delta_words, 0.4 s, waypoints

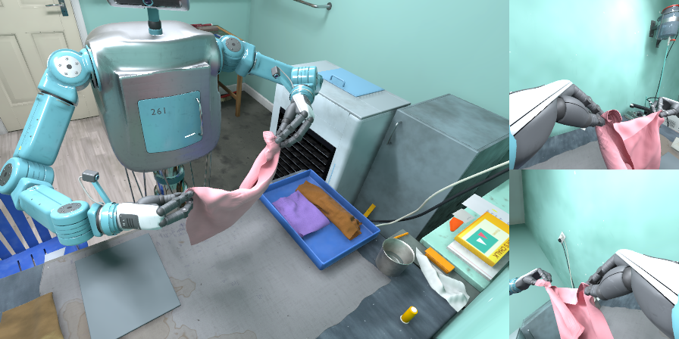R -102 451 437, 73 10 68, 68 -28 -68, 0, tips 15 41 125, 21 49 125, 4 45 124. L 99 388 588, -54 64 -55, -46 32 83, 0, tips 16 -39 126, 23 -51 126, 3 -47 125. Base. Camera 814, 6 64 77, 100 -9 0

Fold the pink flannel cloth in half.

R left 12 up 41 near 1 tipnear 10 cw 2 tipleft 6t503526489i498483492m501494497 L right 7 down 41 away 6 tipnear 4 cw 6 tipleft 14t500478492i497514494m501504498 B500500500
